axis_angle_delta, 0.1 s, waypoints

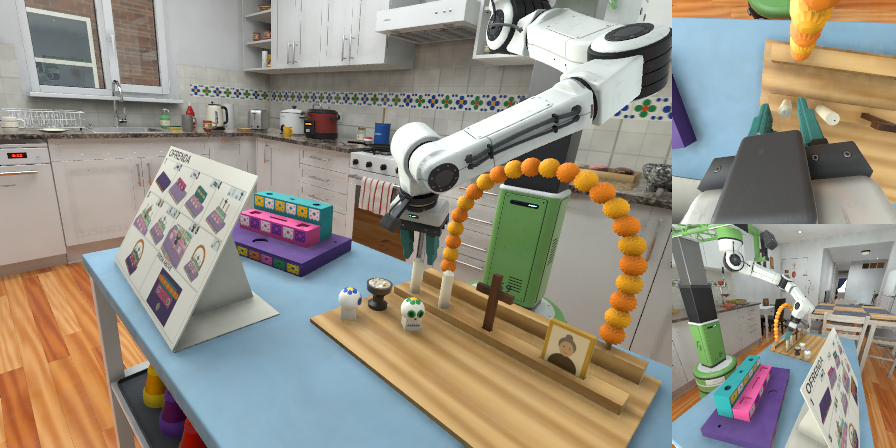R 691 29 109, -37 -8 -93, -20 98 0, 38. Base. Camera 1300 370 375, -69 -65 -30, -70 71 6

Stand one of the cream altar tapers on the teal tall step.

position: 0.0 -0.1 -2.0; rotation: 0.94 0.33 -0.04 0.5
base: 0.0 0.0 0.0
